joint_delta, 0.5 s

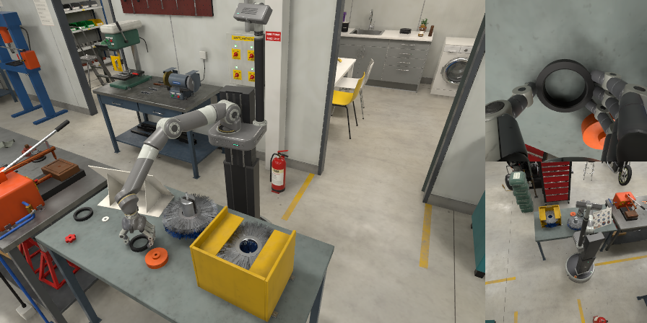R joints 25 78 17 53 -38 61 -142, 744 -213 27, 0 -1 -100, -47 88 -1, 97, tips 0 -63 176, 30 49 178, 0 57 178, -30 49 178. Torso joints 966. Base. Camera 1520 724 1192, -76 -34 -55, -38 93 -4

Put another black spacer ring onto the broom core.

R504473502526500503497484t500531497i500483498m500482499r500483498 B500500500
